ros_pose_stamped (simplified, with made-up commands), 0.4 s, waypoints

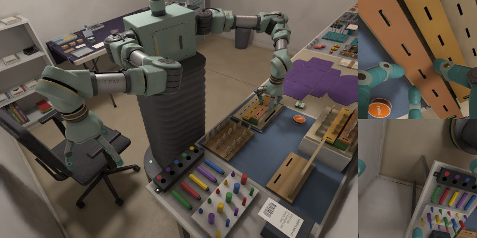R 428 -454 308, 0 0 -100, 0 100 0, 142, tips 0 -82 147, 71 41 147, -71 41 147. L 421 349 67, -4 -1 -100, -97 -22 4, 40, tips 0 32 147, 19 -17 144, -20 -17 145. Base. Camera 900 -418 781, -65 34 -68, 53 84 -9
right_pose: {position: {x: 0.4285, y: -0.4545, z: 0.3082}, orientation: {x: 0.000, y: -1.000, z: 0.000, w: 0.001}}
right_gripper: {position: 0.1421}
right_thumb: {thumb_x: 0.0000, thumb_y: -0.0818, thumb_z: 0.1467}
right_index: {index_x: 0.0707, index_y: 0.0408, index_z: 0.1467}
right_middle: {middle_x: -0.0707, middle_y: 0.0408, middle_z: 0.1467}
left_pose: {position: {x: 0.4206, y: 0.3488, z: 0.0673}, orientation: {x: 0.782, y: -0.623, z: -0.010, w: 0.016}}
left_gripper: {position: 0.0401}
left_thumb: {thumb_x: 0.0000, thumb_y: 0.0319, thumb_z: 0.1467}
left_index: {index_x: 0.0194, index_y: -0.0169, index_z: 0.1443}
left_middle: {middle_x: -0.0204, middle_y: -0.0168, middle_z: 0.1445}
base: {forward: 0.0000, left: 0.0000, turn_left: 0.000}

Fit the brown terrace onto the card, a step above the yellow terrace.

right_pose: {position: {x: 0.4285, y: -0.4546, z: 0.3081}, orientation: {x: 0.000, y: -1.000, z: 0.000, w: 0.001}}
left_pose: {position: {x: 0.4202, y: 0.3492, z: 0.0660}, orientation: {x: 0.782, y: -0.623, z: -0.010, w: 0.016}}
left_gripper: {position: 0.0466}
left_thumb: {thumb_x: 0.0000, thumb_y: 0.0356, thumb_z: 0.1469}
left_index: {index_x: 0.0224, index_y: -0.0187, index_z: 0.1445}
left_middle: {middle_x: -0.0242, middle_y: -0.0186, middle_z: 0.1447}
